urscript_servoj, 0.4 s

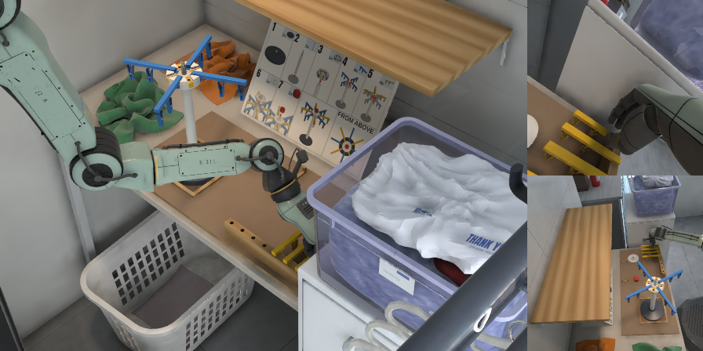R joints 11 11 74 -40 -65 69, 590 -211 95, 3 -10 -99, 36 -93 10, 18, tips 20 37 149, 30 75 150, 8 75 150, -13 48 80. Torso joints 840. Camera 22 -1264 1437, 28 68 -68, 91 -41 -3
servoj([0.1838, 0.1856, 1.2849, -0.6970, -1.1282, 1.2109])
rq_move(215)
set_thumb([0.020, 0.037, 0.149])
set_index([0.030, 0.075, 0.150])
set_middle([0.008, 0.075, 0.150])
set_ring([-0.013, 0.048, 0.080])
set_torso([0.840])

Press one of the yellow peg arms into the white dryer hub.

servoj([0.1857, 0.1894, 1.2677, -0.7018, -1.1155, 1.2194])
rq_move(216)
set_thumb([0.020, 0.038, 0.149])
